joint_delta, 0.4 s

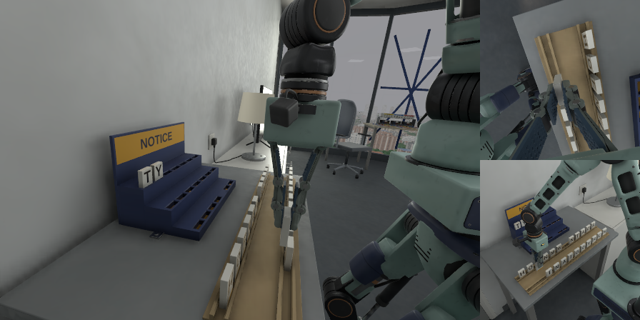R joints -35 21 -3 121 4 38 -60, 371 220 134, -1 2 -100, 100 -2 -1, 11. Torso joints 373. Base. Camera 393 544 312, 18 -94 -28, -98 -21 6

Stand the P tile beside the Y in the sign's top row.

R589525479379507601392489 B500500500
